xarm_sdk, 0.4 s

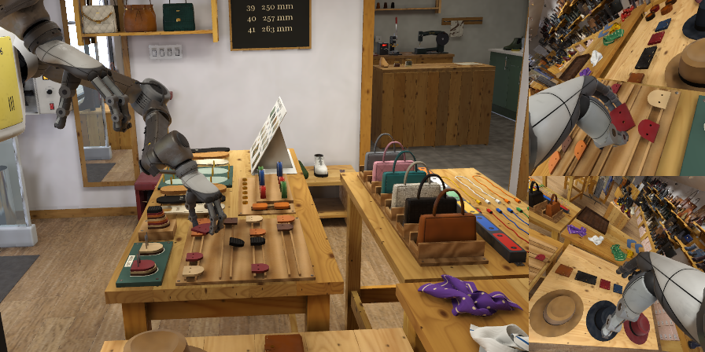R 528 -239 1338, 0 0 -100, 100 0 0, 104, tips 9 -10 133, 25 112 135, 7 113 135, -11 113 131. L 570 191 965, 1 0 -100, -93 36 -1, 50, tips 13 -16 134, 25 -82 135, 7 -82 136, -11 -46 60. Base. Camera 1045 -1108 1521, -22 93 -29, 97 22 -3
right.set_servo_cartesian([527.7, -239.2, 1337.7, -179.9, 0.0, 90.0])
right.set_gripper_position(850)
right.move_thumb(8.8, -10.0, 133.1)
right.move_index(24.9, 112.2, 134.9)
right.move_middle(6.5, 112.7, 135.3)
right.move_ring(-11.4, 113.1, 131.3)
left.set_servo_cartesian([570.3, 190.8, 965.2, -179.7, 0.4, -111.2])
left.set_gripper_position(413)
left.move_thumb(12.9, -15.6, 133.9)
left.move_index(25.4, -82.0, 135.3)
left.move_middle(7.0, -82.4, 135.7)
left.move_ring(-11.2, -46.1, 60.4)
base.move(0.0, 0.0, 0.0)

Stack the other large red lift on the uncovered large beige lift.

right.set_servo_cartesian([527.9, -239.3, 1337.5, -179.8, 0.0, 90.0])
left.set_servo_cartesian([514.2, 194.4, 964.2, -179.8, 0.2, -128.6])
left.set_gripper_position(290)
left.move_thumb(12.9, -27.0, 133.1)
left.move_index(24.8, -76.8, 134.7)
left.move_middle(6.9, -76.3, 134.5)
left.move_ring(-11.2, -46.1, 60.0)
base.move(0.1, -0.2, 0.0)
